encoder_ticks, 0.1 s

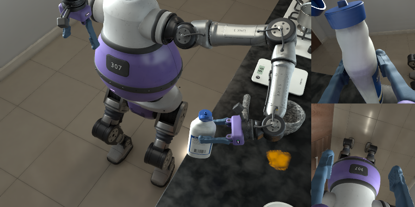R joints 141 4 -100 76 -39 98 -109, 376 30 371, 0 0 -100, 0 -100 0, 100. L joints 30 110 -56 94 6 77 -112, 368 478 170, 36 -90 -26, -93 -37 0, 44. Torso joints 207. Camera 1013 657 1019, -59 -33 -74, -49 87 1
3653,2094,915,2907,1599,3167,806,100,2386,3297,1411,3115,2121,2921,769,44,207

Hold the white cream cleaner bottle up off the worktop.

3653,2095,915,2910,1599,3166,807,100,2387,3297,1411,3116,2123,2921,768,34,207
